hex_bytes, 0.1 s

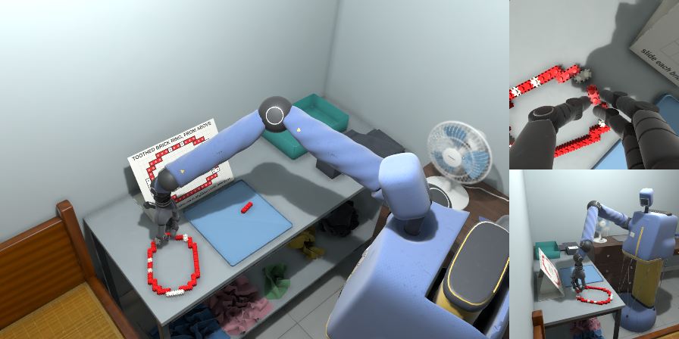R -292 1491 1178, 1 100 -2, 33 1 94, 8, tips 0 -17 177, 15 18 178, -15 8 177. Base. Camera 2320, 2 69 72, 100 -3 0

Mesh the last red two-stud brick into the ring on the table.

8108008008068067DFF9A800800800800800800800800800800800800
